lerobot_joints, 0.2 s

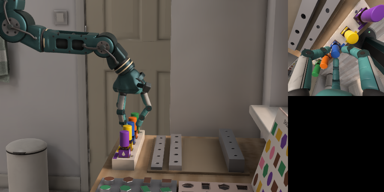R joints 33 3 83 7 -47 169, 403 -201 96, 0 0 -100, -91 42 1, 35, tips 0 -25 153, 22 13 152, -22 13 152. Torso joints 844. Base. Camera -171 -1321 422, 48 86 -19, 87 -49 0
{"j1.pos": 33.4, "j2.pos": 3.0, "j3.pos": 83.3, "j4.pos": 7.4, "j5.pos": -47.1, "j6.pos": 168.6, "grip.pos": 23, "thumb_x.pos": 0.0, "thumb_y.pos": -25.5, "thumb_z.pos": 152.5, "index_x.pos": 22.4, "index_y.pos": 12.9, "index_z.pos": 152.5, "middle_x.pos": -21.9, "middle_y.pos": 12.7, "middle_z.pos": 152.0, "t1.pos": 843.5, "forward.pos": 0.0, "left.pos": 0.0, "turn_left.pos": 0.0}

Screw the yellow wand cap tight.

{"j1.pos": 33.6, "j2.pos": 3.0, "j3.pos": 83.8, "j4.pos": 8.6, "j5.pos": -47.8, "j6.pos": 166.7, "grip.pos": 24, "thumb_x.pos": 0.0, "thumb_y.pos": -26.0, "thumb_z.pos": 152.4, "index_x.pos": 22.0, "index_y.pos": 13.1, "index_z.pos": 152.5, "middle_x.pos": -22.0, "middle_y.pos": 12.8, "middle_z.pos": 152.0, "t1.pos": 843.6, "forward.pos": 0.1, "left.pos": 0.0, "turn_left.pos": 0.0}
